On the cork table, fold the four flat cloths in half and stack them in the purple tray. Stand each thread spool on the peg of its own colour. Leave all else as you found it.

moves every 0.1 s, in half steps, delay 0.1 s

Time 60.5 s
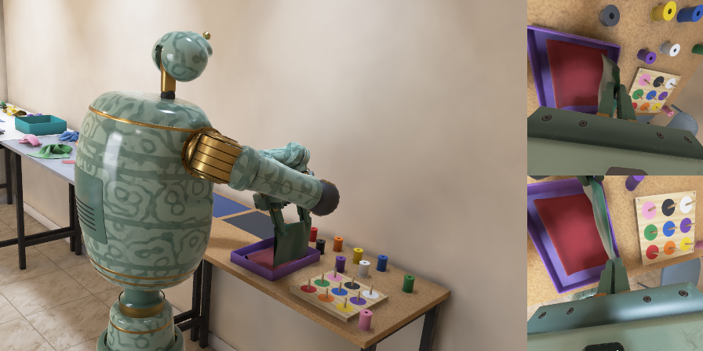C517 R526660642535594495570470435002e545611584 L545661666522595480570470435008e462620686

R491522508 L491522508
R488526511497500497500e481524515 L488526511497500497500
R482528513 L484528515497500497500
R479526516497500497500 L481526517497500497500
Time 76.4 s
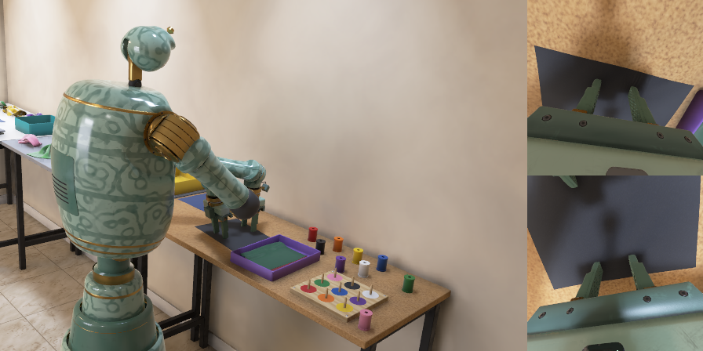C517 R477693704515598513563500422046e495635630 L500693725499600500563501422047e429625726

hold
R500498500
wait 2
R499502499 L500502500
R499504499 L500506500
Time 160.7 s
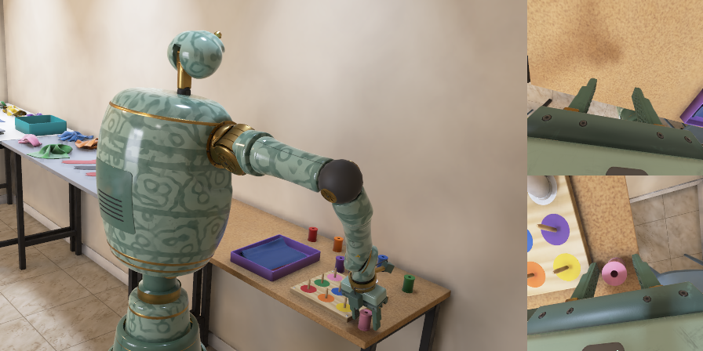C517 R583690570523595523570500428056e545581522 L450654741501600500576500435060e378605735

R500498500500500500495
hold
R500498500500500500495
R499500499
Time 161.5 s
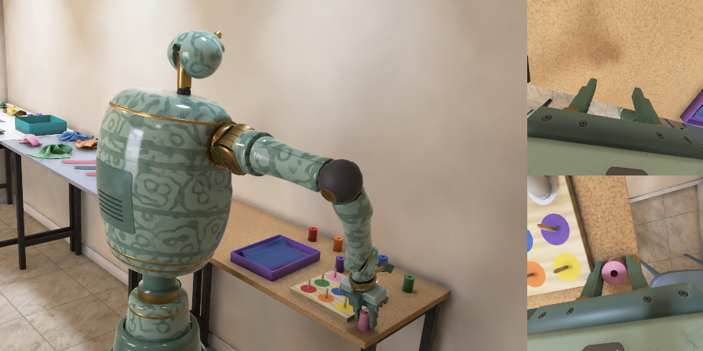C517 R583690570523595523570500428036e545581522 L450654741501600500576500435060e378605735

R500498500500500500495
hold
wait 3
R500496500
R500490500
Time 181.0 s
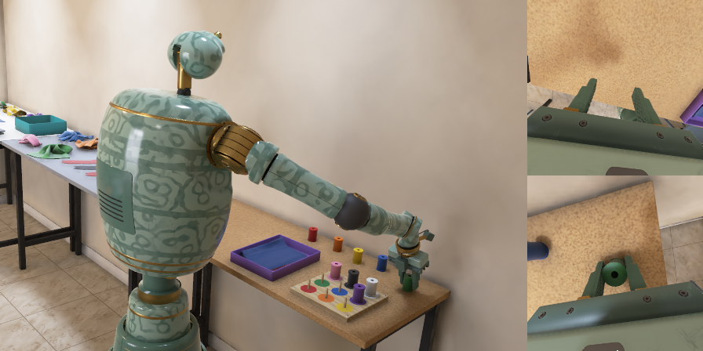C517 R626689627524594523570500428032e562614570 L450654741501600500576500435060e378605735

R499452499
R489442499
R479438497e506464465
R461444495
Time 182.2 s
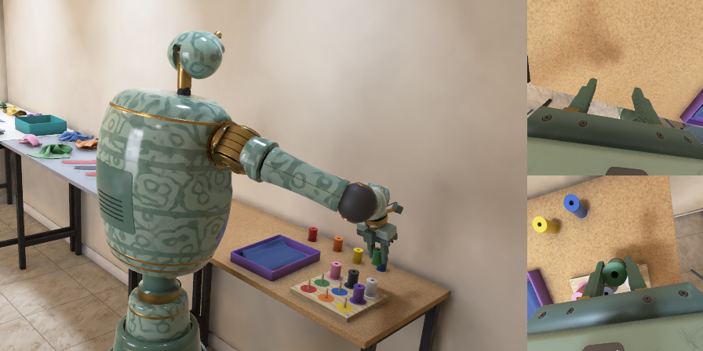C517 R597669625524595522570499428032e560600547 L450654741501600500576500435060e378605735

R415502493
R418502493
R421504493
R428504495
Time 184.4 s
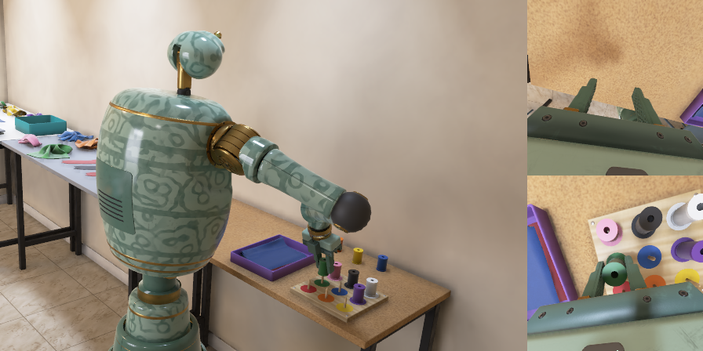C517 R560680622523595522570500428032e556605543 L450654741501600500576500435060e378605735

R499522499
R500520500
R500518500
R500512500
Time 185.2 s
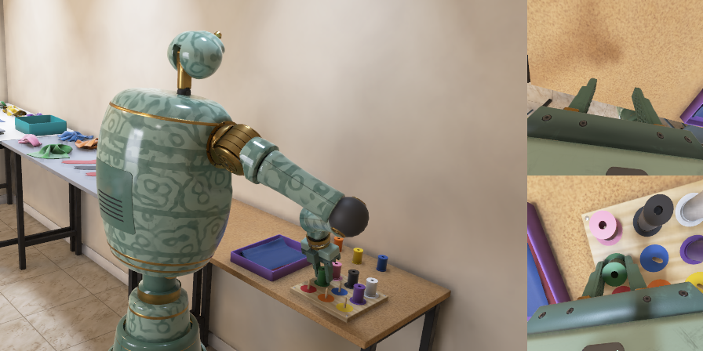C517 R560687622523595522570500428032e556608544 L450654741501600500576500435060e378605735

hold
R500500500500500500514
hold
hold
hold
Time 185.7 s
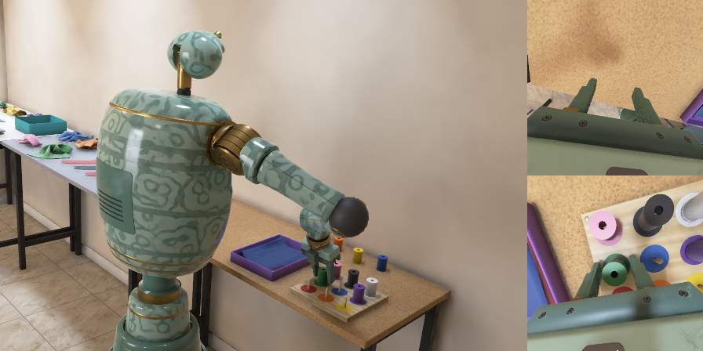C517 R560687622523595522570500428046e556608544 L450654741501600500576500435060e378605735

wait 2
R499496499
R500492500
R500484500
R500480500
R500474500
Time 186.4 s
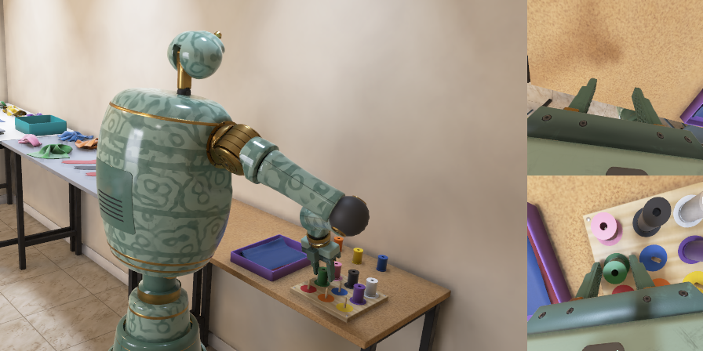C517 R560685622523595522570500428046e556607543 L450654741501600500576500435060e378605735

R500468500500500500503
R506460503
R514456509
R525464518e511484509
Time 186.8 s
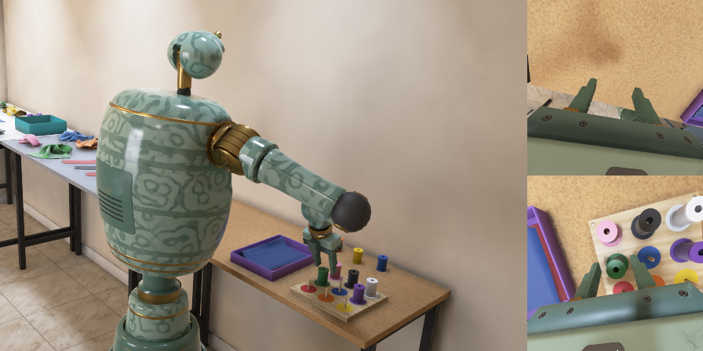C517 R561678622523595522570500428049e556605542 L450654741501600500576500435060e378605735

R533478524500500500503
R542488532
R551492535
R557492540
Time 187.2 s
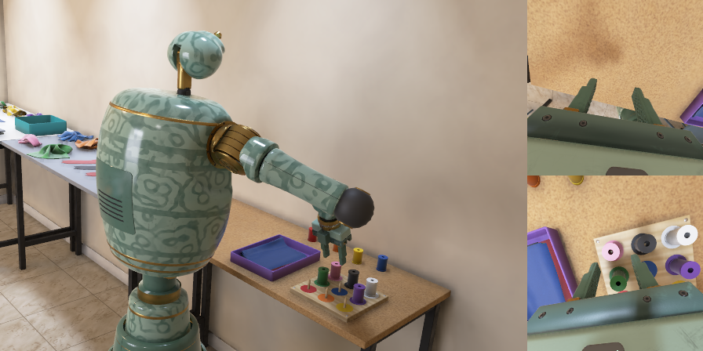C517 R568673628523595522570500428052e559603546 L450654741501600500576500435060e378605735

R560494543500500500503
R560496546
R560498546
R560498543
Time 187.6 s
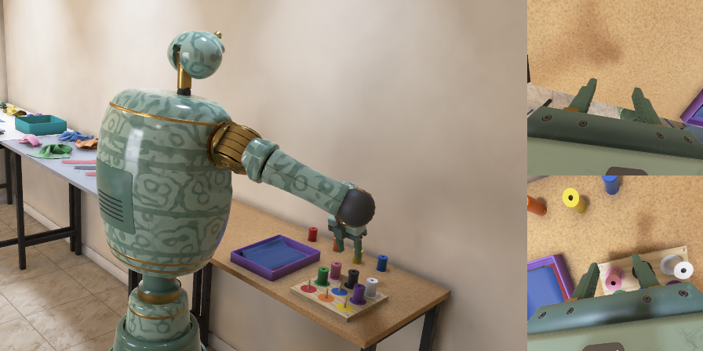C517 R581672637523595522570500428055e561606554 L450654741501600500576500435060e378605735

R560498543
R560500543500500497500
R563502546
R563504546
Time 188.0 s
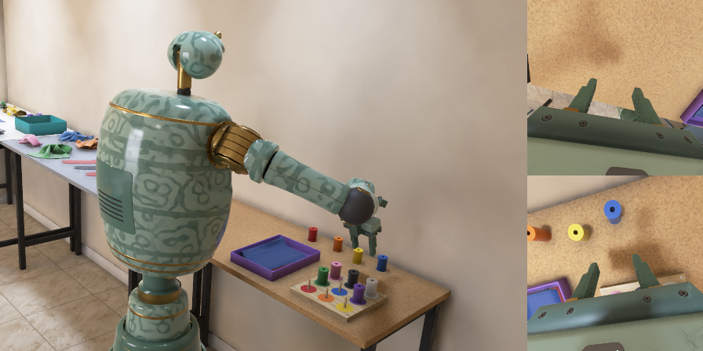C517 R594672647523595522570500428055e563608564 L450654741501600500576500435060e378605735

R561504544
R553506538
R545512532
R533522524
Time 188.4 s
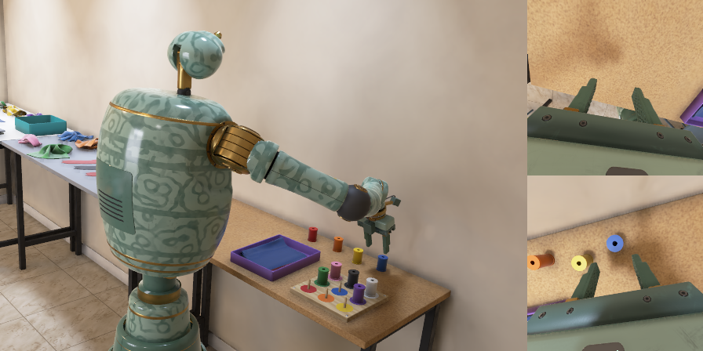C517 R606674656523595523570500428055e564611577 L450654741501600500576500435060e378605735

R522534518
R515544514
R511548509
R508542509500500500500
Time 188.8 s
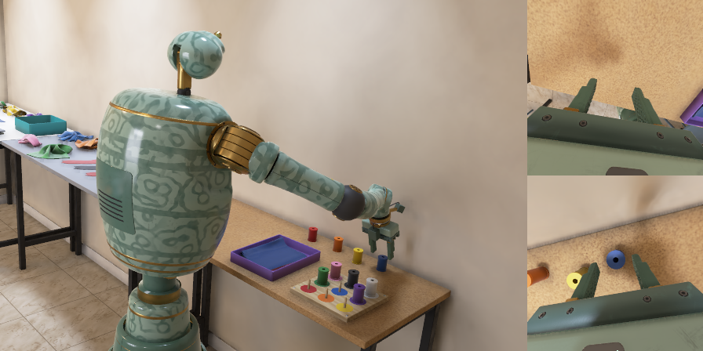C517 R611682660523595523570500428055e562614586 L450654741501600500576500435060e378605735

R507534507
R505526506
R504520504
R504512502
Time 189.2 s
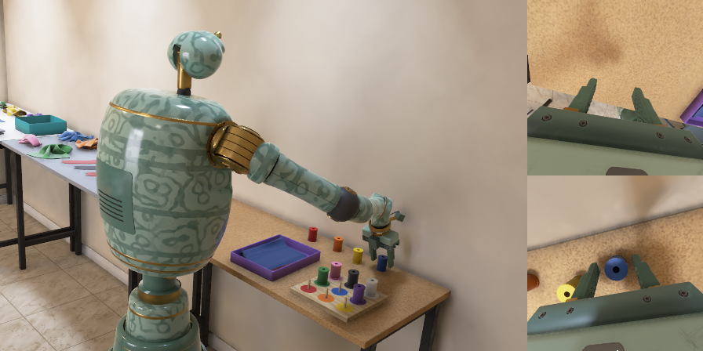C517 R613689661523595523570500428055e560617592 L450654741501600500576500435060e378605735

R501508501
hold
hold
hold
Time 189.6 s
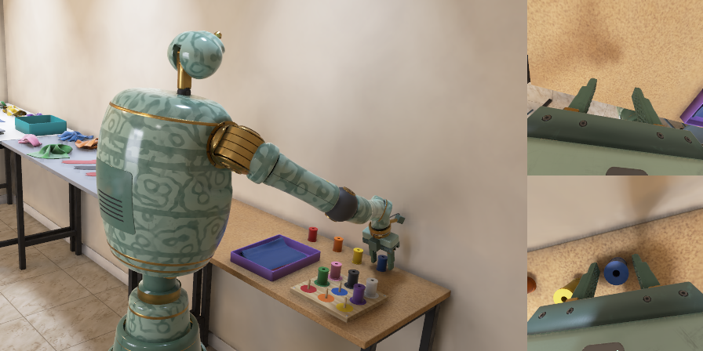C517 R613690662523595523570500428055e559618594 L450654741501600500576500435060e378605735

R500500497500500500495
R502500496
R502498496500500500495
hold
R499498499500500500495
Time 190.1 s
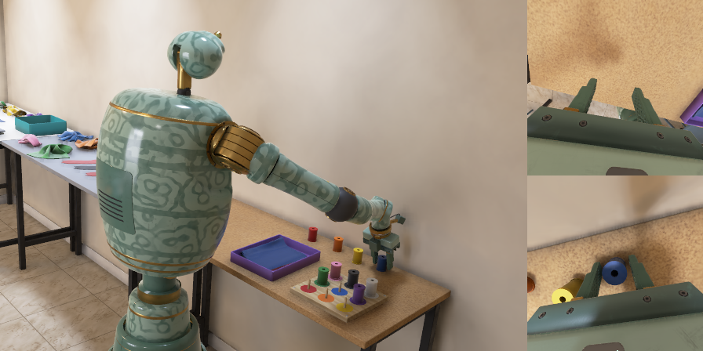C517 R613690661523595523570500428045e559618593 L450654741501600500576500435060e378605735

hold
R500500500500500500495
hold
R500498500500500500495
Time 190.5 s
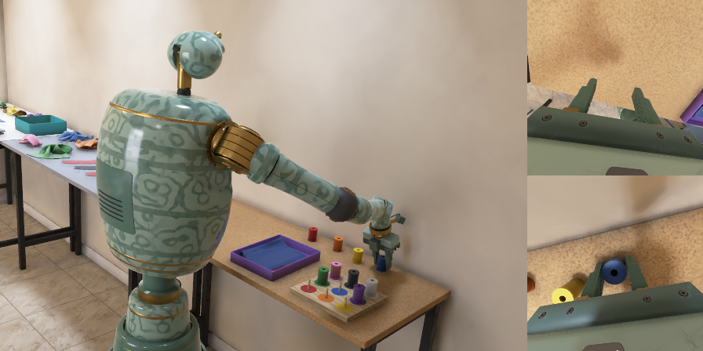C517 R613690661523595523570500428035e559618593 L450654741501600500576500435060e378605735

hold
R499498499500500500495
hold
hold
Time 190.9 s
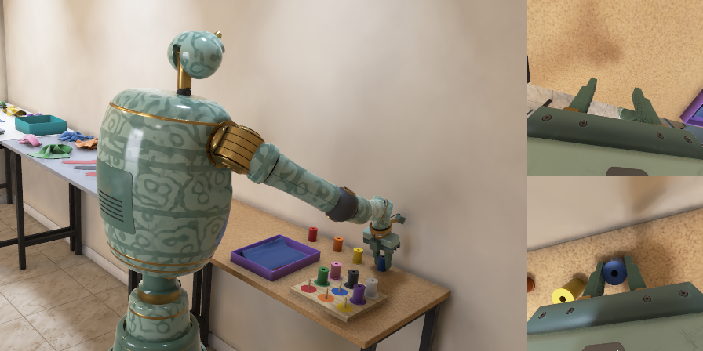C517 R613690661523595523570500428032e559618593 L450654741501600500576500435060e378605735

R500500500
hold
hold
R500494500
R500490500
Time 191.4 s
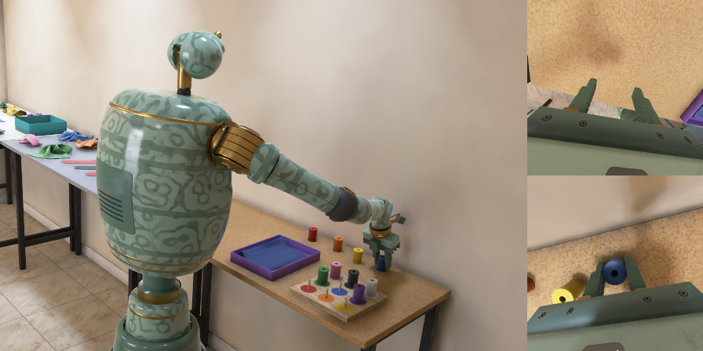C517 R613691661523595523570500428031e559618594 L450654741501600500576500435060e378605735

R499480499
R499472499
R499462499e514480485
R497454497e515476481
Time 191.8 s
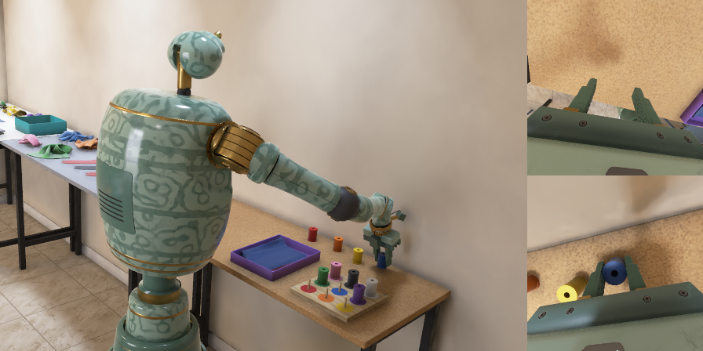C517 R613687661523595523570500428031e560616592 L450654741501600500576500435060e378605735

R495444491e516474470
R487438482500500500500
R475442469
R464454457
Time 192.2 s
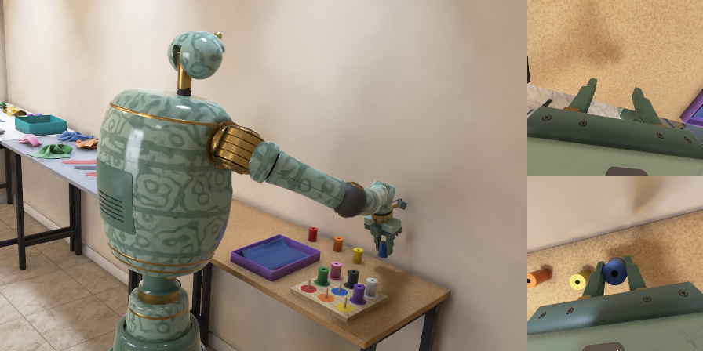C517 R612676659524595523570500428031e563611585 L450654741501600500576500435060e378605735

R456472445
R451488439
R448496436
R447500435
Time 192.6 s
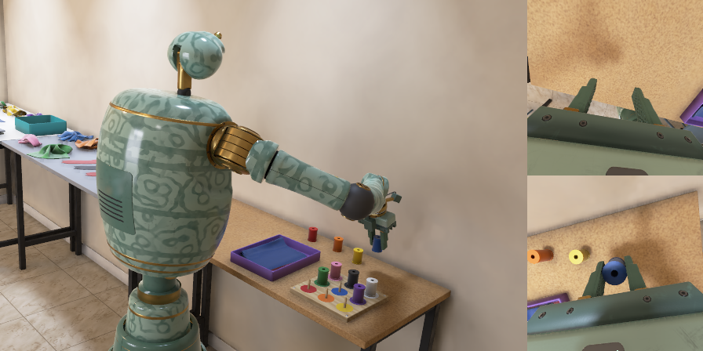C517 R603669649524594523570500428031e564608570 L450654741501600500576500435060e378605735

R447502435
R445502433
R445502433
R447504435501500501500
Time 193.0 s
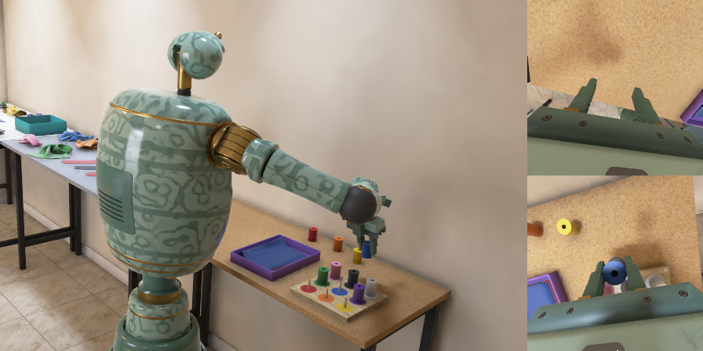C517 R592669635524595522570499428031e562604554 L450654741501600500576500435060e378605735

R448504436
R449504438
R455504444
R460506450
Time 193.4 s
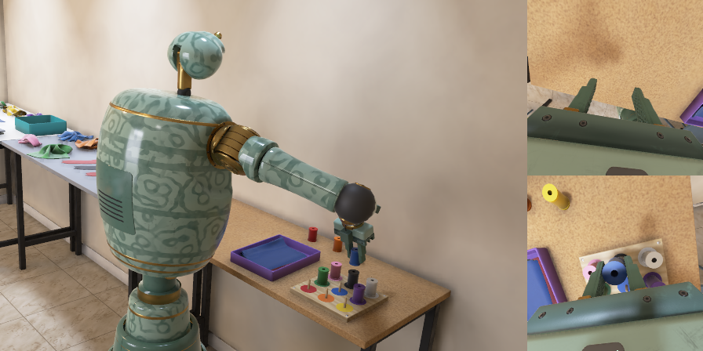C517 R581670622524594523570500428031e557598541 L450654741501600500576500435060e378605735

R467514460
R473520467
R480522475
R483522481
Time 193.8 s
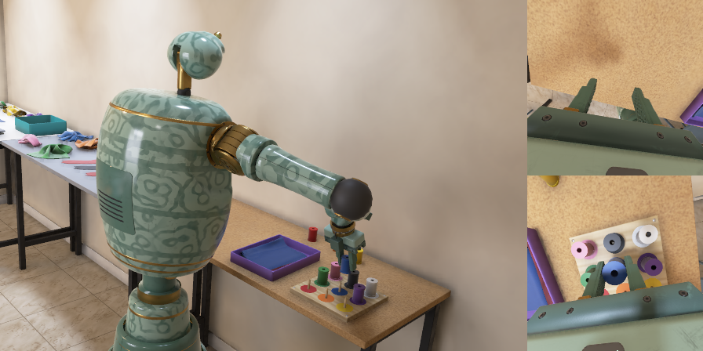C517 R574672613523595523570500428031e554594534 L450654741501600500576500435060e378605735

R488516487
R493510493
R497504497
hold
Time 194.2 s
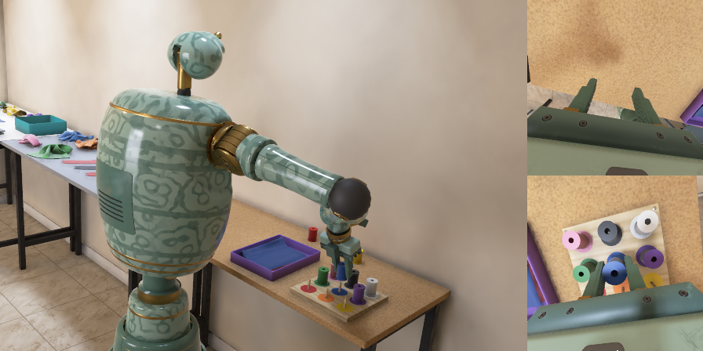C517 R571676610523595523570500428031e553594533 L450654741501600500576500435060e378605735

hold
R500502500
R500504503
R499510501
R500516500
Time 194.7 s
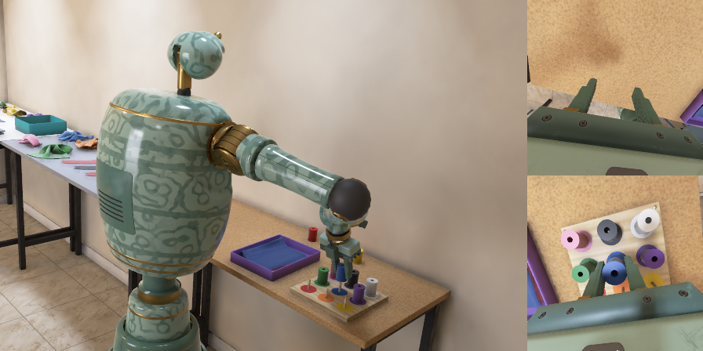C517 R571677610523595523570500428031e553594533 L450654741501600500576500435060e378605735

R500520500
R499522499
R499522499
R500522500
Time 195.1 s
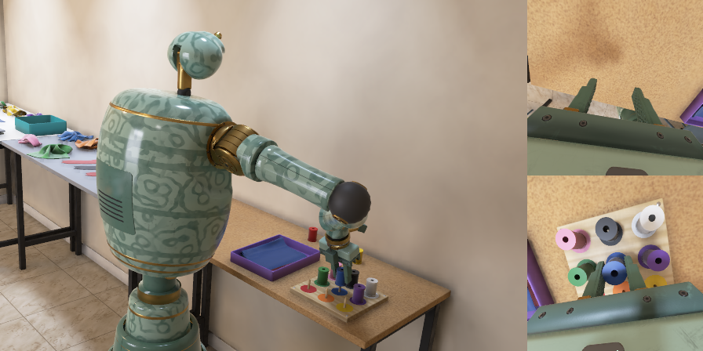C517 R571681610523595523570500428031e553596534 L450654741501600500576500435060e378605735

R500520500
R499518499
R499514499
R500508500
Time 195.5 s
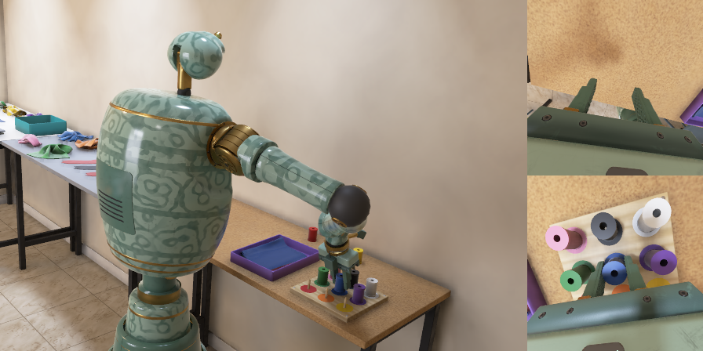C517 R571685610523595522569500428031e554599535 L450654741501600500576500435060e378605735

hold
hold
R500500500500500500515
hold
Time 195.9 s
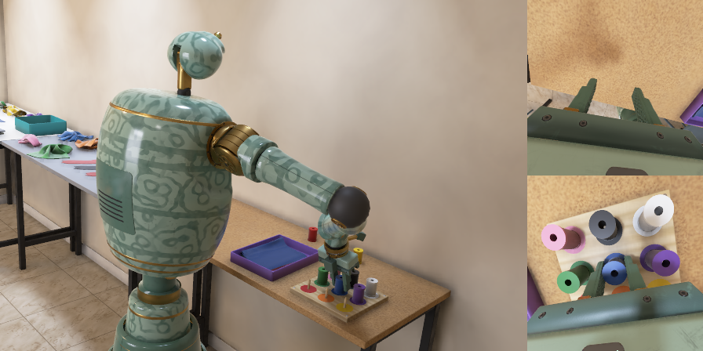C517 R571687610523595522570500428031e554599535 L450654741501600500576500435060e378605735

hold
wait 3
R500496500
R500492500
R499486499
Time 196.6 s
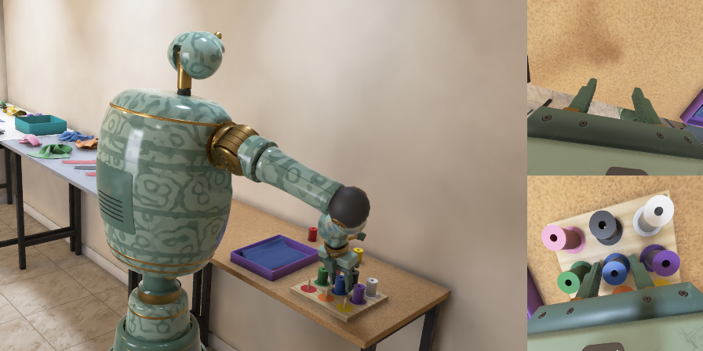C517 R571686610523595522569500428046e554599535 L450654741501600500576500435060e378605735

R499480499
R500472500
R501468501
R501462507
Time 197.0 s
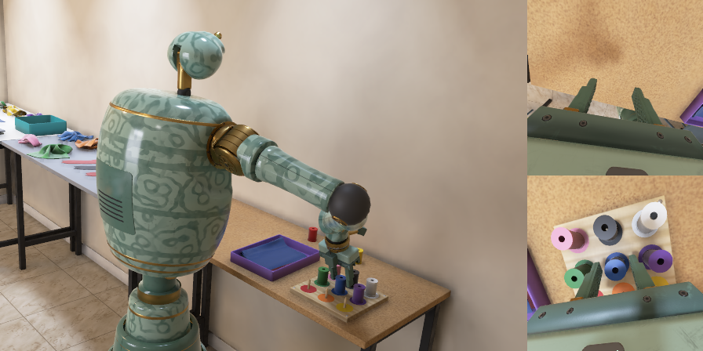C517 R571682610523595523570500428046e553597534 L450654741501600500576500435060e378605735

R505458517500500500504
R510466529
R514478539
R517488552e521518538
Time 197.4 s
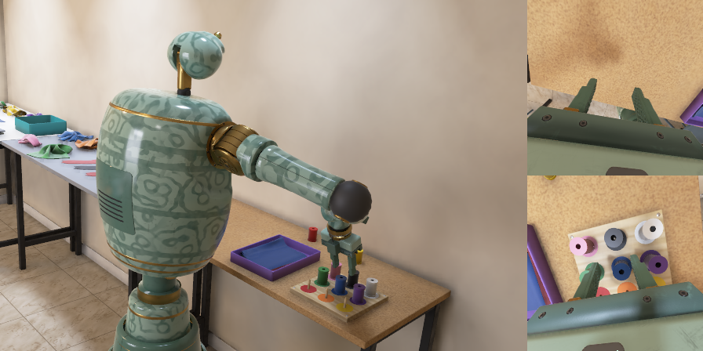C517 R573674615523595522570500428050e554596535 L450654741501600500576500435060e378605735

R519490560500500500504e523524549
R522492566
R522496569
R523496571
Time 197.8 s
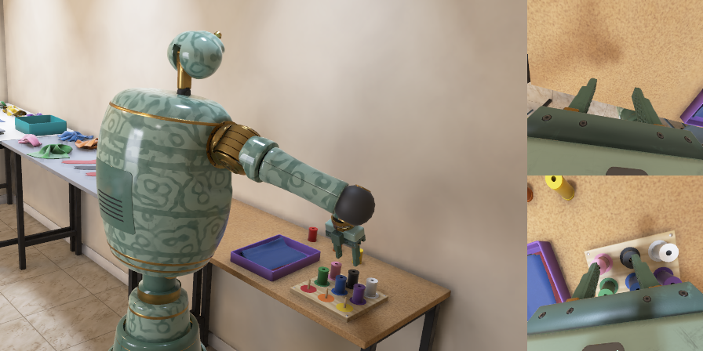C517 R577673628523595522570500428054e559601545 L450654741501600500576500435060e378605735

R523496571
R523498571
R523498571
R523500573
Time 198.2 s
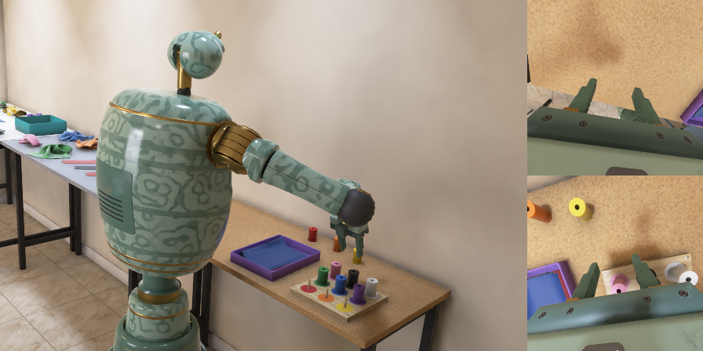C517 R582672643523595522570500428054e562607558 L450654741501600500576500435060e378605735

R522502575
R520504576
R522506572
R521508562
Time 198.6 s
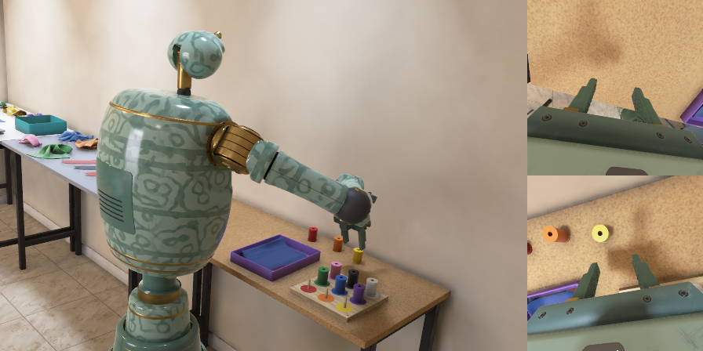C517 R587673659523595522570500428054e563611574 L450654741501600500576500435060e378605735

R520512552
R519522536
R517532522
R514544512
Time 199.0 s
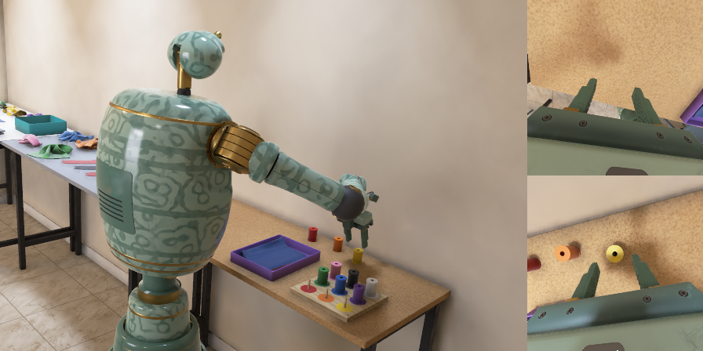C517 R591677669523595522570500428054e562614587 L450654741501600500576500435060e378605735

R511548509
R510542508
R507534507
R507526505
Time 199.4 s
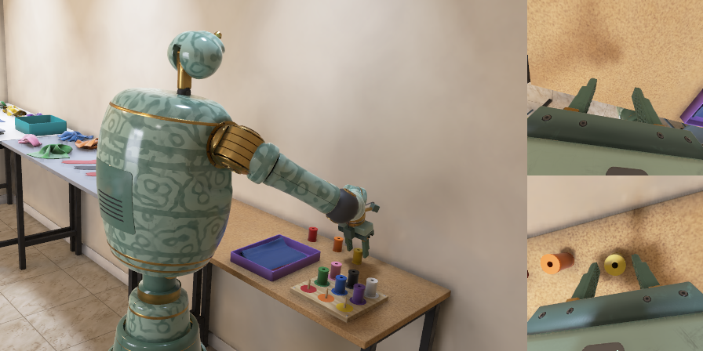C517 R594686671523595523570500428054e559618592 L450654741501600500576500435060e378605735

R504520504
R503512503
R501508501
hold
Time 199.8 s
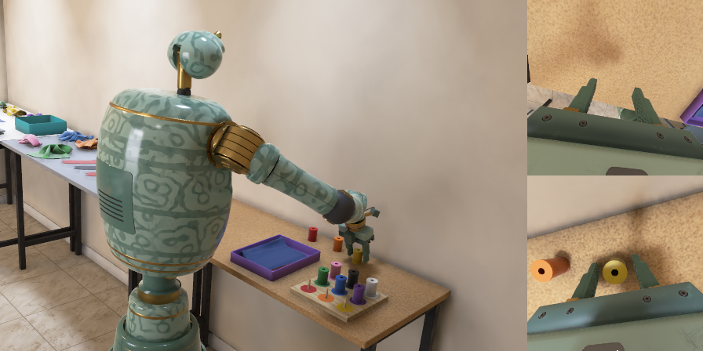C517 R595690672523595523570500428054e558620594 L450654741501600500576500435060e378605735

hold
hold
R499498499499500499495
hold
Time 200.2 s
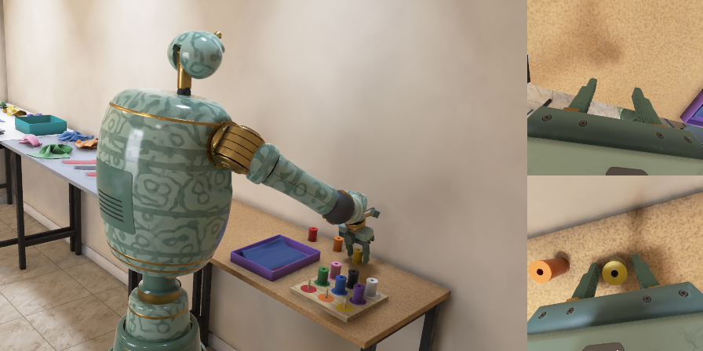C517 R595691672523595523570500428053e558620594 L450654741501600500576500435060e378605735

R500498500500500500495
hold
R500500500500500500495
hold
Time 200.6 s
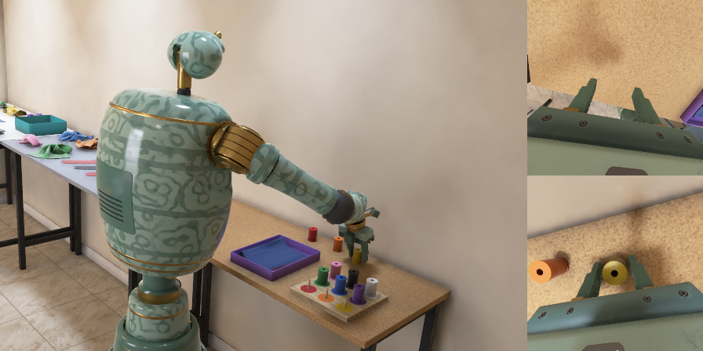C517 R595691672523595522570500428039e558620594 L450654741501600500576500435060e378605735

R499498499500500500495
R499498499
R500498500500500500495
R500500500
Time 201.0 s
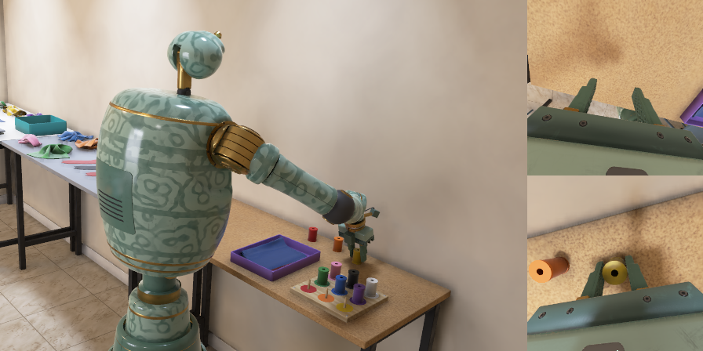C517 R595691672523595522570500428032e558620594 L450654741501600500576500435060e378605735

hold
hold
R499500499500500500495
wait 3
R500496500
R500492500
R500482500
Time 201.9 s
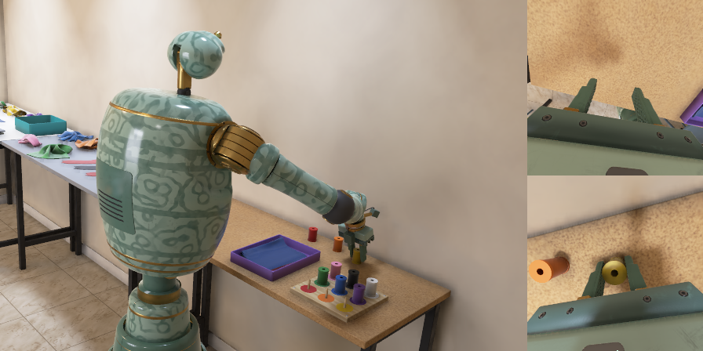C517 R595690672523595522570500428032e558620595 L450654741501600500576500435060e378605735

R500476497
R500466497
R499460499
R499450496e516474485
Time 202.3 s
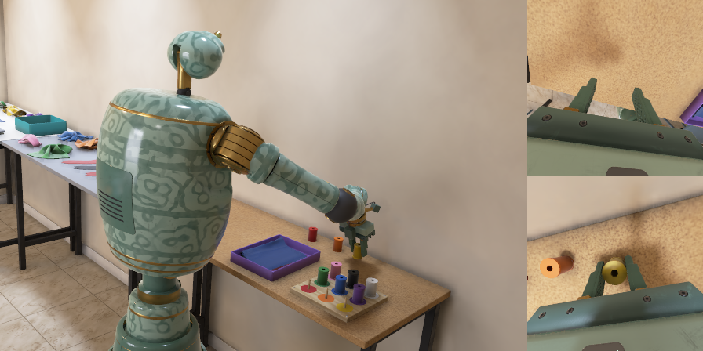C517 R595685672524595522570500428032e559618593 L450654741501600500576500435060e378605735

R498446489
R494444476
R489448461
R485460441
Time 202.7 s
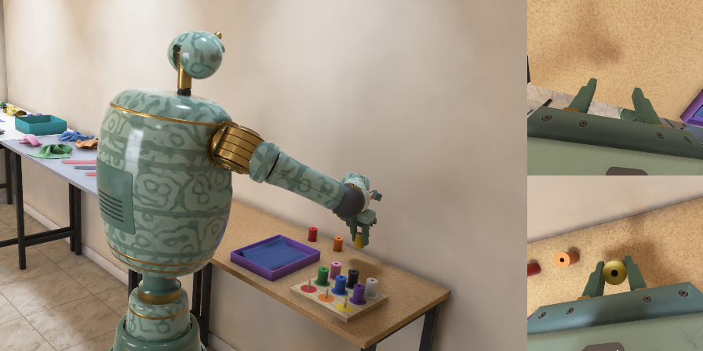C517 R594674668524595522570500428032e562613588 L450654741501600500576500435060e378605735

R481474425
R477488418
R477498418
R477502418501500501500
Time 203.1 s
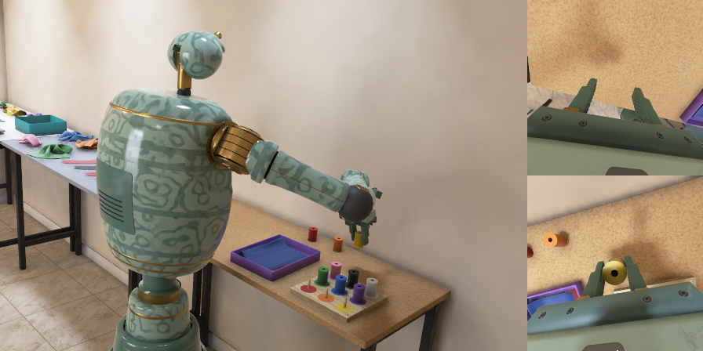C517 R590669653524594522570499428032e564609572 L450654741501600500576500435060e378605735

R478502415
R476502414
R476502414
R478502415
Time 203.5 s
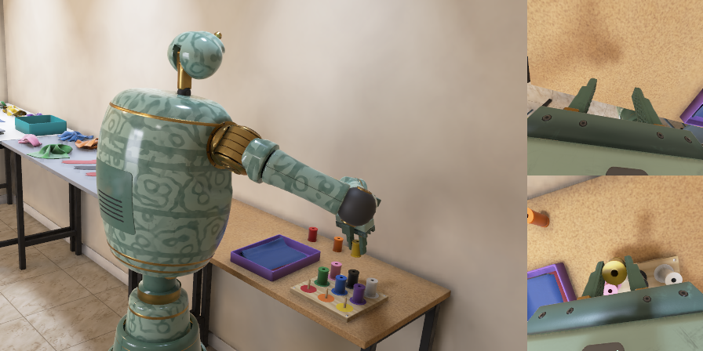C517 R585669635524594523570500428032e562605555 L450654741501600500576499435060e378605735

R478502415
R478502415
R478502415
R477502418
